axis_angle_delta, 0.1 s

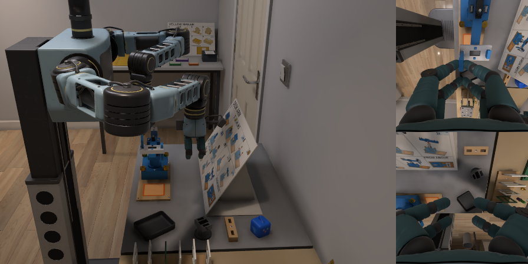R 385 -201 1040, 0 0 -100, 1 -100 0, 33, tips 19 -25 109, 19 25 109, -19 25 110, -19 -25 109. L 220 -44 1061, -5 -4 -100, 100 1 -5, 1, tips 19 7 131, 19 -10 132, -19 -4 131, -19 6 130. Base. Camera 320 -1142 1572, 7 90 -43, 100 -7 2

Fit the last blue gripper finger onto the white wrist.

right position: 0.0 0.0 0.0; gripper: 3.3; thumb: 0.0 0.0 0.0; index: 0.0 0.0 0.0; middle: 0.0 0.0 0.0; ring: 0.0 -0.1 0.0
left position: 0.0 -0.1 -0.7; gripper: 0.0; thumb: 0.0 -2.1 -1.2; index: 0.0 3.3 -2.0; middle: 0.0 2.8 -1.9; ring: 0.0 -2.7 -1.8
